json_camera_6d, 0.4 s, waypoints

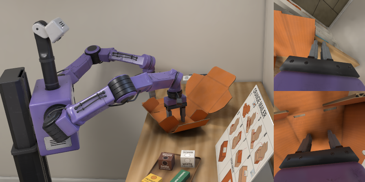R 186 139 1607, 10 93 36, -95 20 -25, 55. L 88 36 1901, 16 91 38, -23 -34 91, 15. Base. Camera 742, -10 -93 -36
{"right": {"position": [0.186, 0.139, 1.607], "rotation": [0.300, 0.317, -0.900, -0.949, 0.196, -0.247], "gripper": 0.055}, "left": {"position": [0.088, 0.036, 1.901], "rotation": [-0.959, 0.237, -0.156, -0.232, -0.337, 0.912], "gripper": 0.015}, "base": [0.000, 0.000, 0.000]}

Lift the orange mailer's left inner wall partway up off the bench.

{"right": {"position": [0.186, 0.152, 1.613], "rotation": [0.299, 0.319, -0.899, -0.950, 0.188, -0.250], "gripper": 0.055}, "left": {"position": [0.087, 0.033, 1.889], "rotation": [-0.854, 0.468, -0.226, -0.367, -0.235, 0.900], "gripper": 0.017}, "base": [0.000, 0.000, 0.000]}
